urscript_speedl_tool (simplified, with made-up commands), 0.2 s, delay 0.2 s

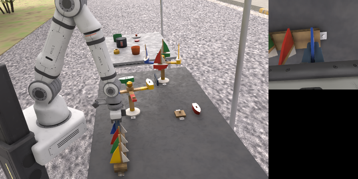R -133 664 896, 0 100 0, -8 0 100, 5. Base. Camera 737, -4 46 89, 100 9 0

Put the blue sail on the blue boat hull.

speedl(in_tool([-0.076, 0.155, -0.155, -0.03, -0.01, 1.06]), a=5)
rq_move(255)
set_base([0.000, 0.000, 0.00])
